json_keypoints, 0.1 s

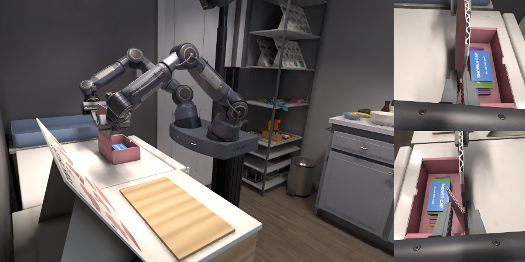R 551 -180 986, 2 77 -64, 100 -1 2, 20. L 566 -21 986, -10 -76 -64, -99 13 -1, 6. Base. Camera 906 921 1271, -63 -73 -27, -76 64 5
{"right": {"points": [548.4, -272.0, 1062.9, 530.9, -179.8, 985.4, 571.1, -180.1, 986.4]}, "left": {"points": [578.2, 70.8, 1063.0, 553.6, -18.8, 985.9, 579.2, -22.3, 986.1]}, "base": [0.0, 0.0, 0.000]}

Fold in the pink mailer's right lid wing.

{"right": {"points": [550.3, -271.9, 1063.2, 542.2, -180.2, 985.7, 562.1, -180.1, 986.3]}, "left": {"points": [576.9, 69.7, 1061.6, 555.1, -19.9, 984.2, 575.0, -22.7, 984.5]}}
